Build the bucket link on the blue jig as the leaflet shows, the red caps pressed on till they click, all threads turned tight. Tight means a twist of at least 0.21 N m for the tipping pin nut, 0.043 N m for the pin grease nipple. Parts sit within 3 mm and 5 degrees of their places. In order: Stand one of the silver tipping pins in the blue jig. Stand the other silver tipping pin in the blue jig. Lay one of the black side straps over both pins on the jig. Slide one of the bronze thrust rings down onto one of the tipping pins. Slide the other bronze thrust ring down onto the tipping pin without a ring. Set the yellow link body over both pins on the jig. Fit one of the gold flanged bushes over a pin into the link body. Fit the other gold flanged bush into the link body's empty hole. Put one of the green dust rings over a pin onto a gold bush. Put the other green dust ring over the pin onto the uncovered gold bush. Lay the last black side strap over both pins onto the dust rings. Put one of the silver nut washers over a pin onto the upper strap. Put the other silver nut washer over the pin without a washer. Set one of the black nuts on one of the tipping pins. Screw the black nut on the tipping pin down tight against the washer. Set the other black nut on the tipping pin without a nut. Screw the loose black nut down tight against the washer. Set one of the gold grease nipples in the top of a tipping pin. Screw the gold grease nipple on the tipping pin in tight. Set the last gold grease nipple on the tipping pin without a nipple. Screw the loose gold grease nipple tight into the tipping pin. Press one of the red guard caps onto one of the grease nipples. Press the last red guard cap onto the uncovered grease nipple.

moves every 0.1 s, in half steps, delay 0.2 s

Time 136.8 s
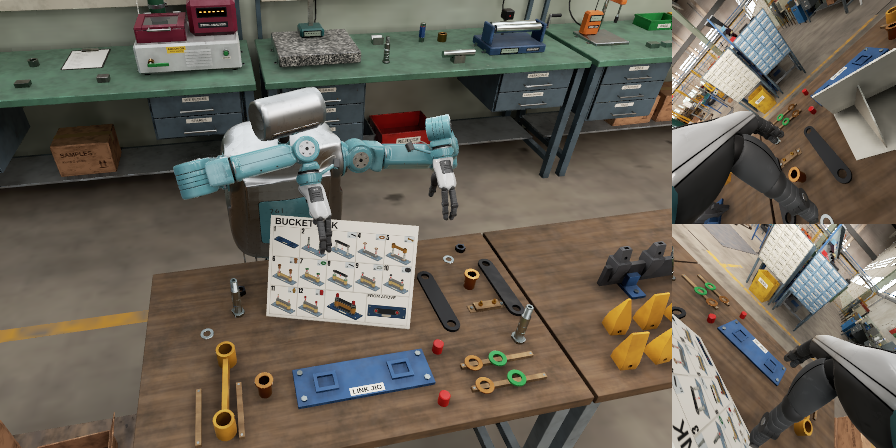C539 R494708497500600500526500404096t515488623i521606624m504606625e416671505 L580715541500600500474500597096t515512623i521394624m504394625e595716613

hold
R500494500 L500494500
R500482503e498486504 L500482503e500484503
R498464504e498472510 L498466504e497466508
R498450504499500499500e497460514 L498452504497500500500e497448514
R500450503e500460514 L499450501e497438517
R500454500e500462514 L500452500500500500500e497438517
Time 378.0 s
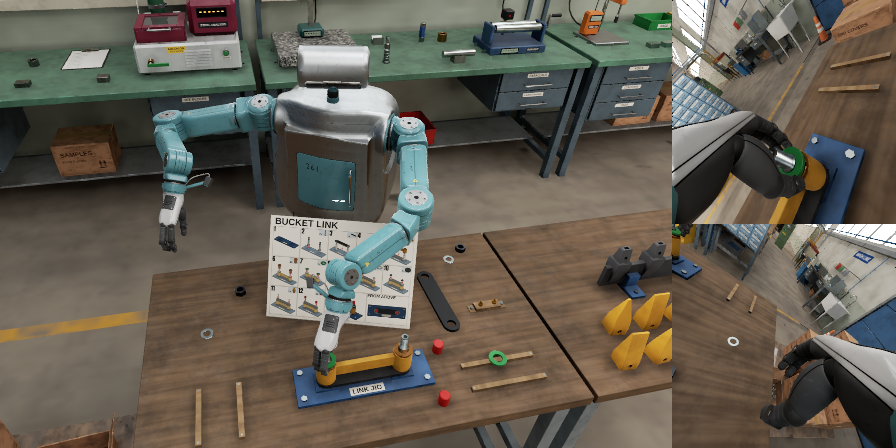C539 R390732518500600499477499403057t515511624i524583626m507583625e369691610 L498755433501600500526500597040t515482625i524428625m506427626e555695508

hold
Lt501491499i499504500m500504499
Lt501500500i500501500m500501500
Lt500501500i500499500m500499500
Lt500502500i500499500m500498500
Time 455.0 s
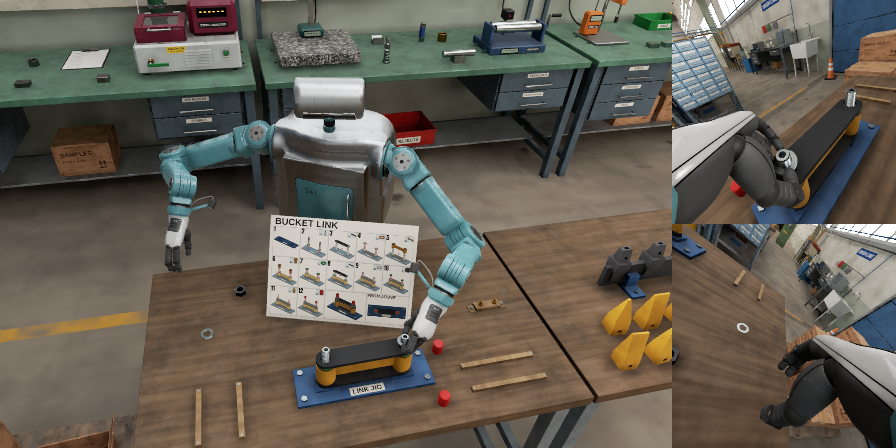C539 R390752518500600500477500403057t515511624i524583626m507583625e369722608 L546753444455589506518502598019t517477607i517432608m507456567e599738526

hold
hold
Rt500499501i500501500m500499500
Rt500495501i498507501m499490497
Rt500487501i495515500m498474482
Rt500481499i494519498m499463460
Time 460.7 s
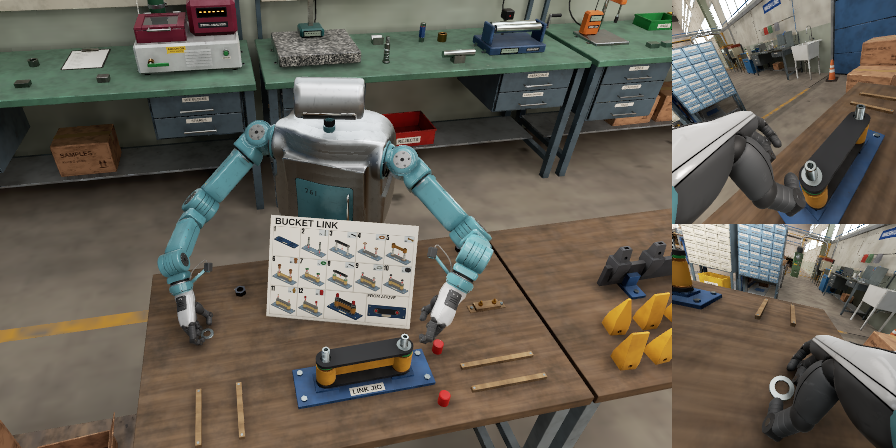C539 R414783474546589496491500400030t516516607i516578607m506544574e394743572 L555737442455589506518502598028t516483607i516423607m507457574e602730523

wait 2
Rt500504499i500497500
Rt501506499i501495500
hold
Ri500495500
R500502500t500502500i500495500
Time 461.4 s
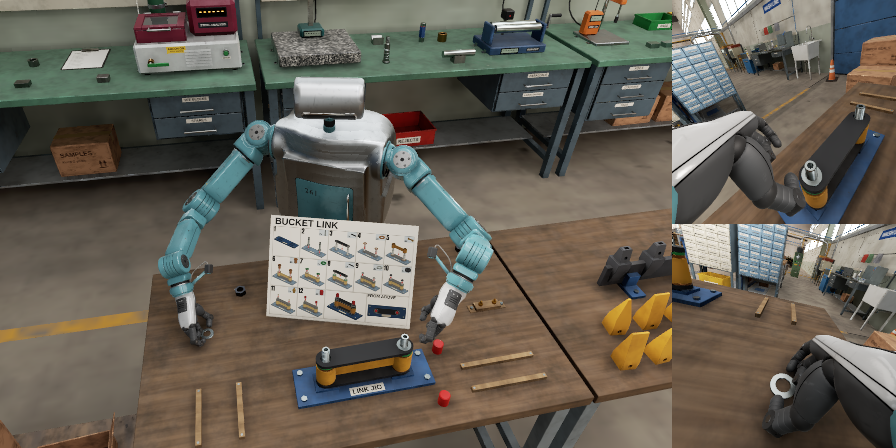C539 R414783474546589496491500400023t517521606i517574607m506544574e394743572 L555737442455589506518502598028t516483607i516423607m507457574e602730523

hold
R500504500t499496500i500495500
Ri501495500 L500500500
Rt499499500i500500501
Rt500503500i500499499m500500499
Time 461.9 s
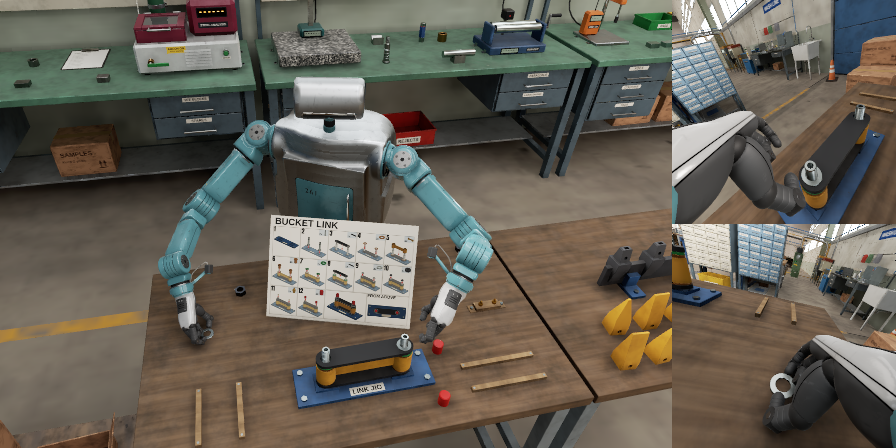C539 R414783474546588496491500400020t517521606i517567607m506544574e394743572 L555737442455589506518502598028t516483607i516423607m507457574e602730523

Rt500505500i500499499m500500497
hold
Rt499504499i501496499m500500497
Rm500500497
Rm500500497
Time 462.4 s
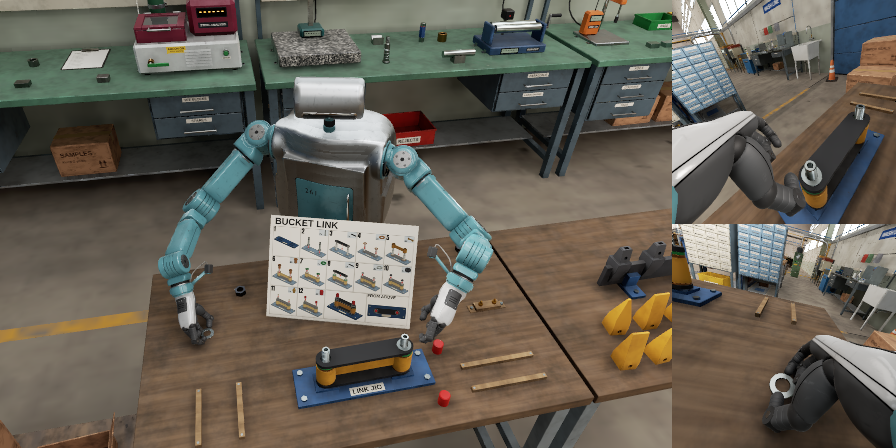C539 R414783474546588496491500400019t518523607i517569607m506544571e394743572 L555737442455589506518502598028t516483607i516423607m507457574e602730523

Rm500500497
R500498500
R500492500m500500497
R501478499t499502499i500496499m500500497
R501462499t499501499i500497499
R500440500m500500501
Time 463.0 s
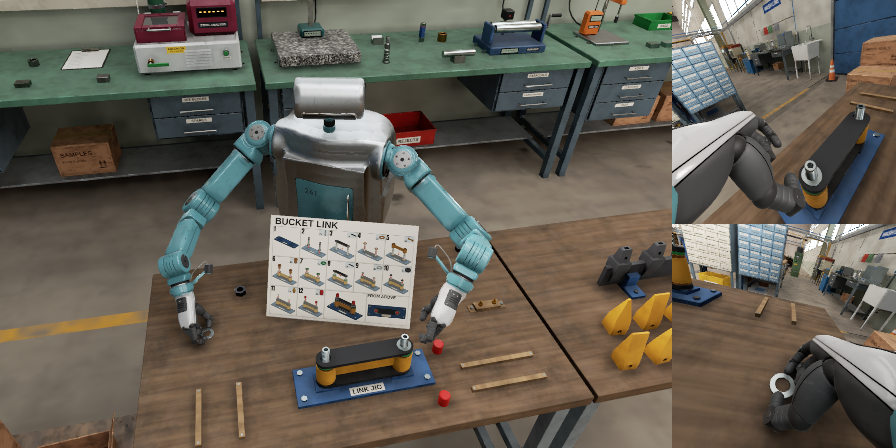C539 R414782474546589496491501400019t517523607i517569608m506544567e394742572 L555737442455589506518502598028t516483607i516423607m507457574e602730523

R499420499
R500406500m500500502
R500402500
R500410500
R500424500
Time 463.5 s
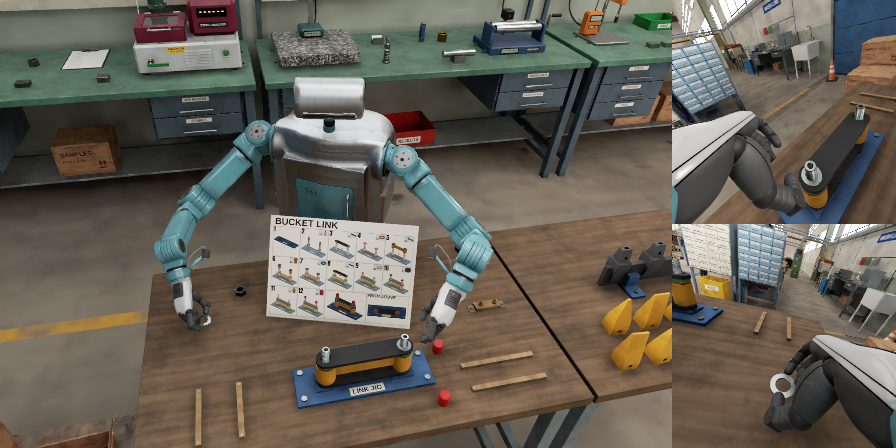C539 R414764474546589496491500400019t517523607i517569608m506544567e390735570 L555737442455589506518502598028t516483607i516423607m507457574e602730523

R500442500
R500460500
R500476500
hold
hold
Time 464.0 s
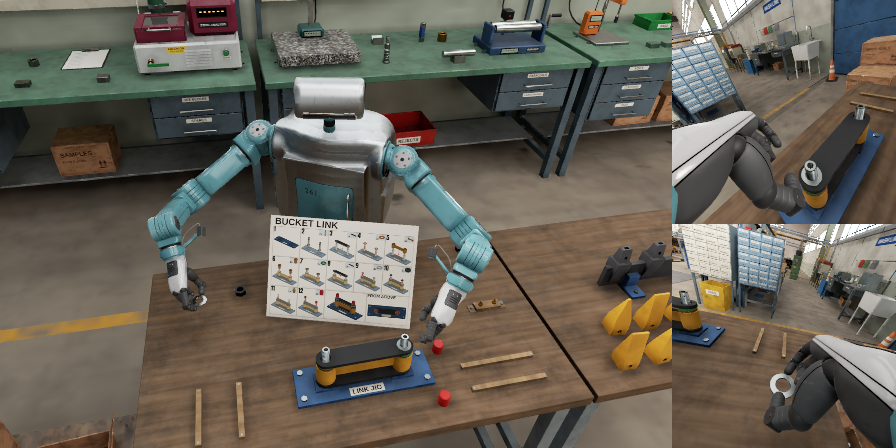C539 R414748474546589496491500400019t517523607i517569608m506544567e389729568 L555737442455589506518502598028t516483607i516423607m507457574e602730523

hold
R500500500 L500498500
R500488500e504492502 L501488501e497490500
R501470501e513480502 L500472503e494476503
R500454503e520466500 L500454503e491460503
R500446503e523460498 L501446501e490452501
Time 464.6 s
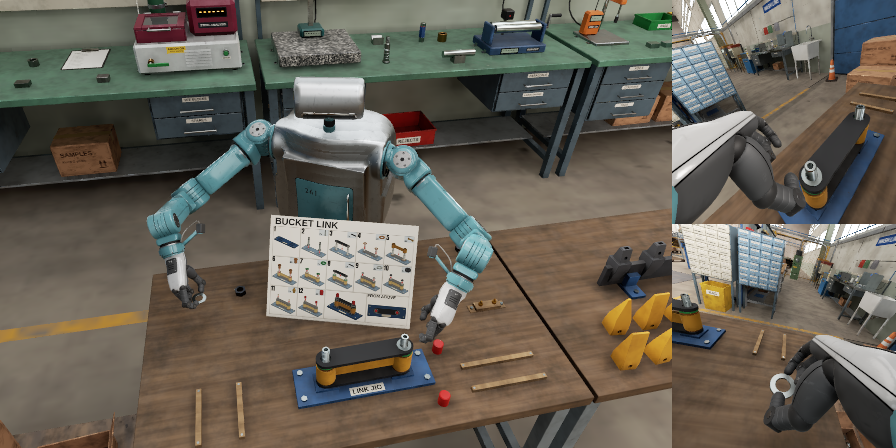C539 R414745474546588496491500400019t517523607i517569608m506544567e390727567 L555735442455589507518502598028t516483607i516423607m507457574e601728523

R500448500500500500500e521458499 L500448500e490452501
R501456499e518458499 L499456499e490456501
R500462500e517460500 L500462500e491460503
R500464500e520462500 L500464500e491460503
R499468499e521464499 L499468499e490462504
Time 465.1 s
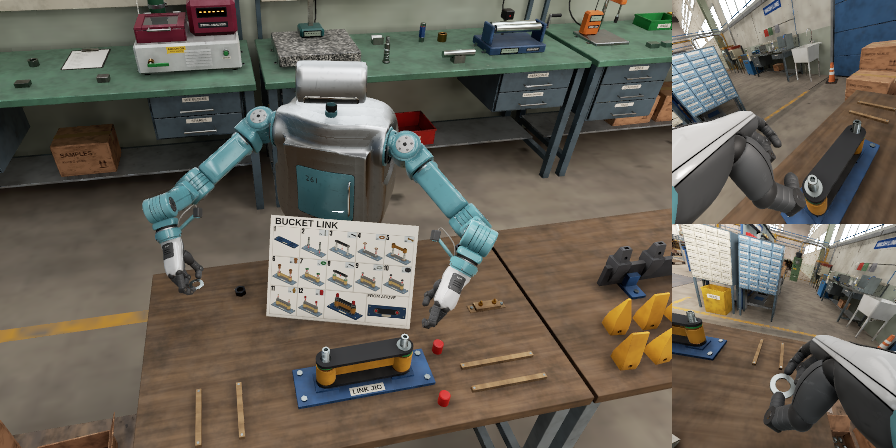C539 R414732474547588496491500400019t517523607i517569608m506544567e395716567 L555722443455589506518502598028t516483607i516423607m507457574e599716523

R500482497e521472499 L500480497e490470504
R500498497e514490500 L499496499
hold
hold
hold
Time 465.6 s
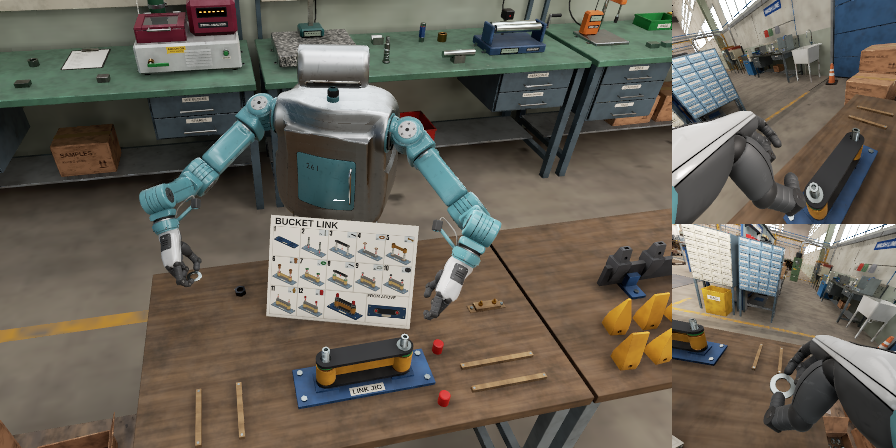C539 R414727474547588496491500400019t517523607i517569608m506544567e399711567 L555717442455589507518502598028t516483607i516423607m507457574e597710524

hold
hold
B500499504
B500498512
B500497522
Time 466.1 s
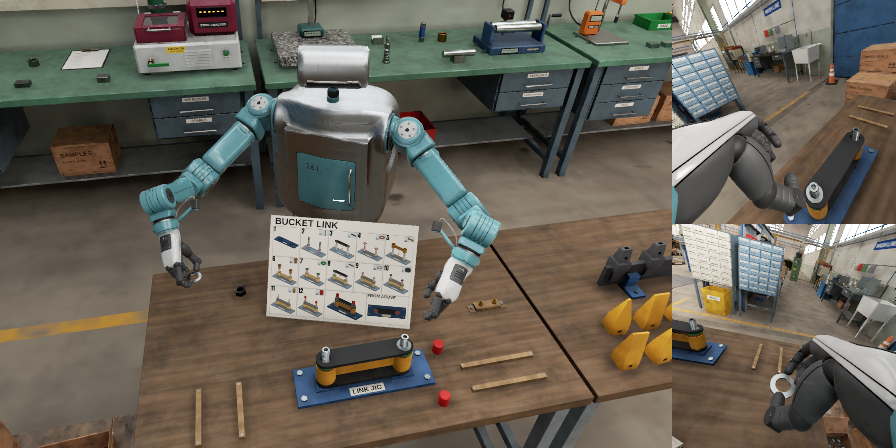C539 R414727473546588496491500400019t517523607i517569608m506544567e399711566 L555717442455589506518502598028t516483607i516423607m507457574e597710525

B500496531
B500495539
B500493547
B500492555
L500500500 B500491561
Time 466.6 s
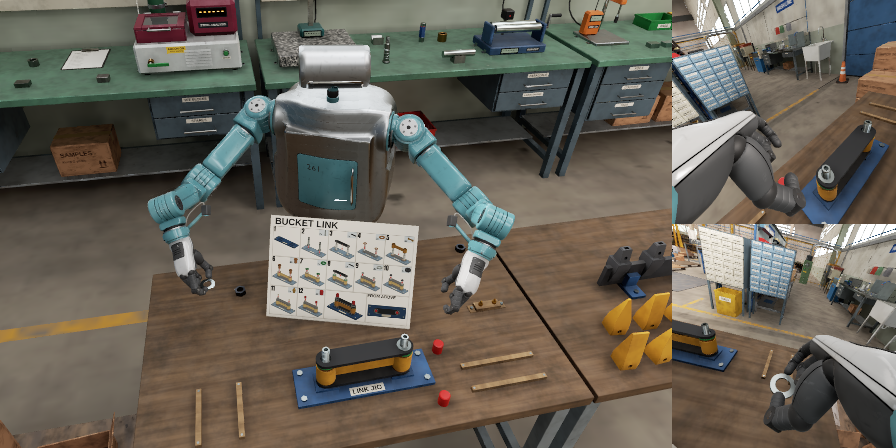C539 R428727465547588501502500400019t517523607i517569608m506544567e404711554 L572717449454589501507502600028t516483607i516423607m507457574e606710538

B500490567
B501490572
B501489575
B501489578
B500489580
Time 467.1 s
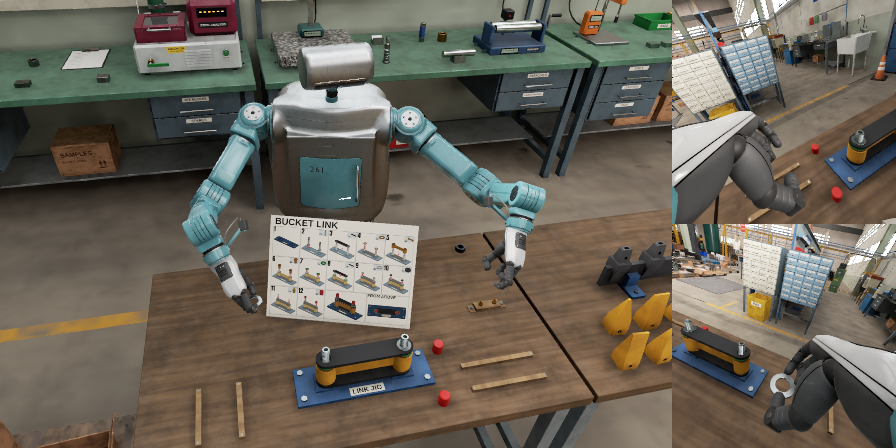C539 R464727451545588513527500404019t517523607i517569608m506544567e418711530 L606717472455589490482502598028t516483607i516423607m507457574e618710567

B500489581
B501488580
B501488578
B500489576
B500490572
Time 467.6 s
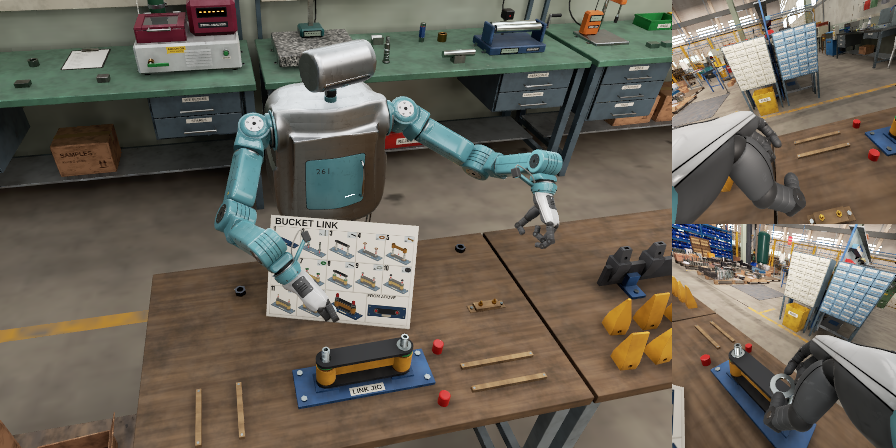C539 R509727447539588526555500416019t517523607i517569608m506544567e442711509 L639717510460589477453502588028t516483607i516423607m507457574e621710604

B501491567
B501491561
B500492555
B500493548
R499498501 B500494540
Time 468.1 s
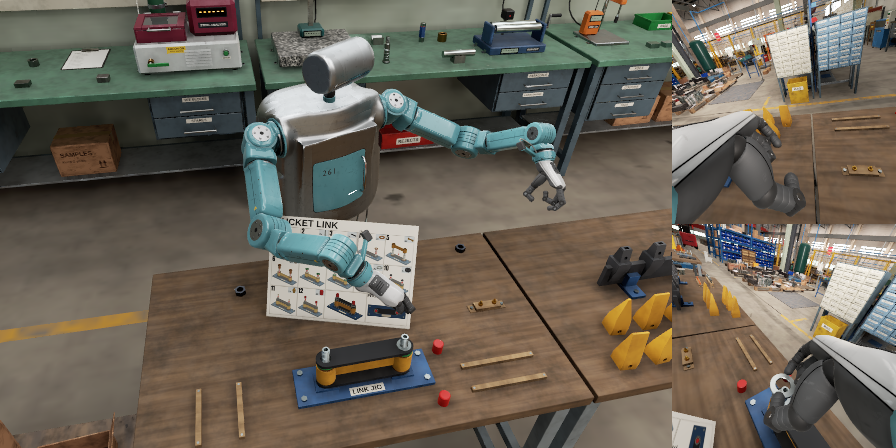C539 R547727455531588535574500433019t517523607i517569608m506544567e466711498 L657717549468589467432502573028t516483607i516423607m507457574e616710634

B500496531
B500497522
B500498513
hold
hold
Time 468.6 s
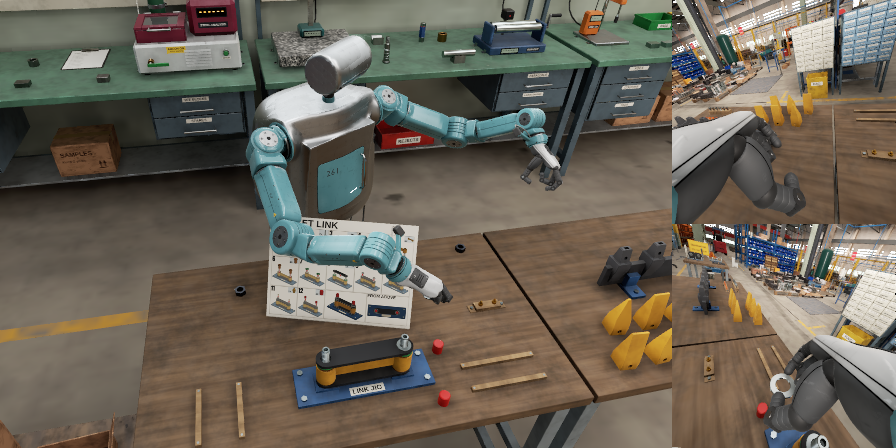C539 R565727462526589538582500443019t517523607i517569608m506544567e477711495 L661717569472589464423502564028t516483607i516423607m507457574e611710647

hold
hold
R486496494500502500500
R468494484500504500500
R443490472500506500500
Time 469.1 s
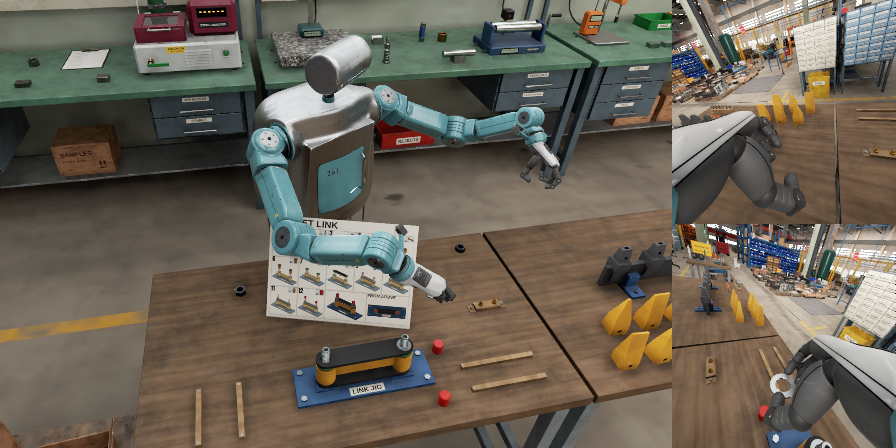C539 R565727462527588538582500443019t517523607i517569608m506544567e476711495 L662717570472589464423502564028t516483607i516423607m507457574e611710647

R423488463500508500500
R409490457500510500500
R401496454500510500500
R399502453501510501500
R399508453501510501500
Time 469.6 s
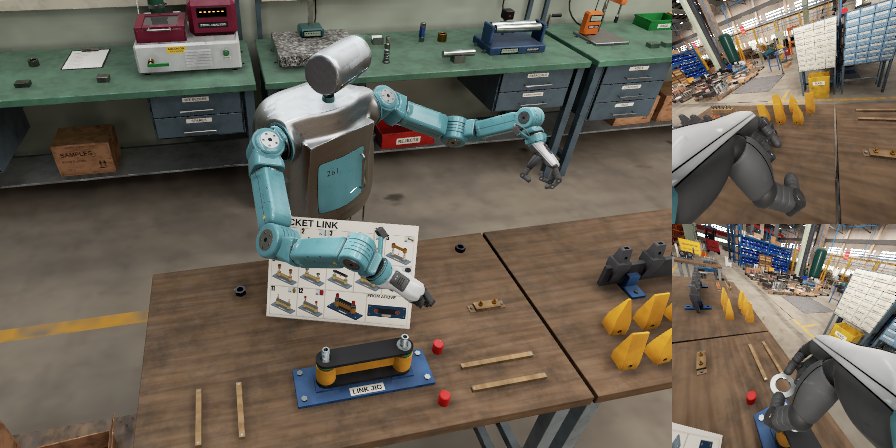C539 R547725454529589536578500437019t517523607i517569608m506544567e461713492 L662717570472589464423502564028t516483607i516423607m507457574e611710647

R401514454500510500500
R401520454500510500500
R402528453500510500500
R405534453501510501500
R408538456501510501500
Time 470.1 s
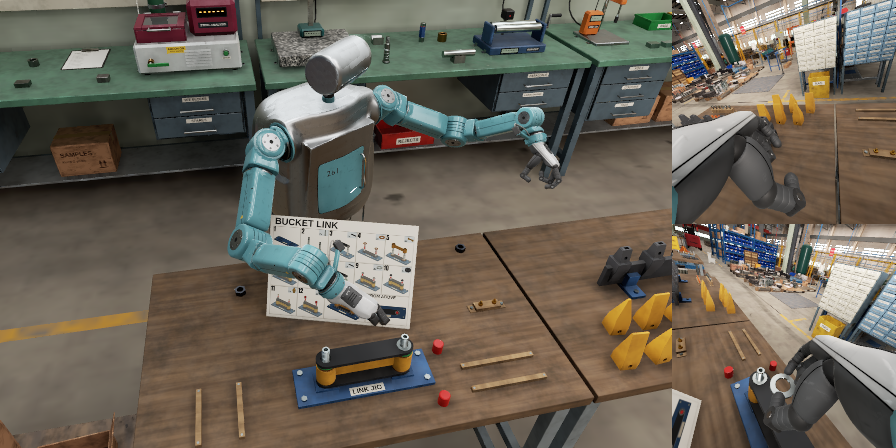C539 R520728441533588533572500430019t517523607i517569608m506544567e443714493 L661717570472589464423502564028t516483607i516423607m507457574e611710647

R413542458500510500500
R424540464500510500500i501496498
R440536472
R458526479500504500500t500502499i501495498m500500499
R473516487499504501500t500503499m500500498
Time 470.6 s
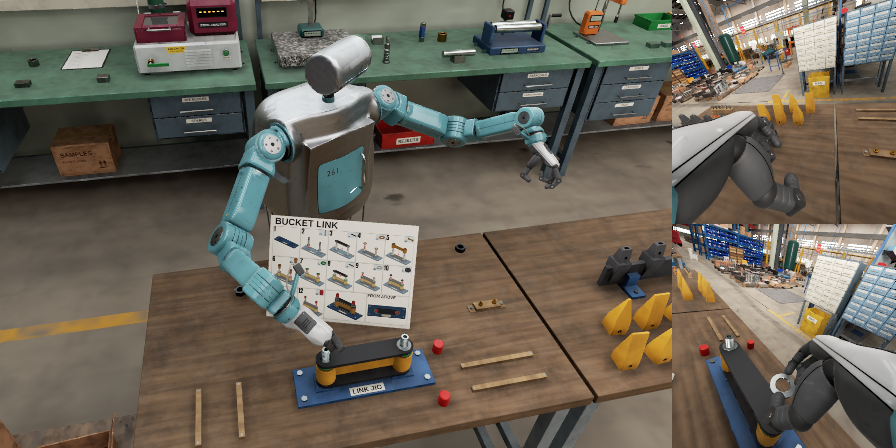C539 R498738431536588531565500424019t517523607i517569608m506544567e433715495 L661717570472589464423502564028t516483607i516423607m507457574e611710647

R486508494t500502499
Rt500501499i500497499
Rm500500501
Rm500500502
hold
